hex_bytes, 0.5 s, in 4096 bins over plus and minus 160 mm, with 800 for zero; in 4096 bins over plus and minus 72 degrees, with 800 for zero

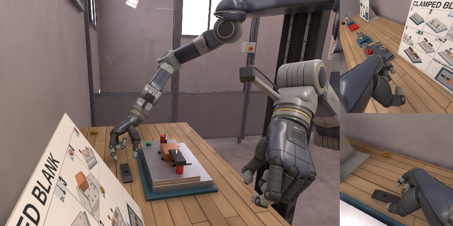R -138 335 668, 16 86 -47, -94 0 -33, 30, tips 15 16 125, 15 78 126, 7 43 74, -10 40 66, -21 39 60. L 138 226 321, -42 91 4, 9 0 100, 22, tips 17 -21 106, 17 -72 108, 6 -44 74, -10 -41 66, -21 -39 59. Base. Camera 1212, 1 27 96, 100 -3 0

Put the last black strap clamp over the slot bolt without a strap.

7EA80988A800800800B0B800800800800800800800800800800800800800800800800800800800800800C56800800800800800800800800800800800800800800800800800800
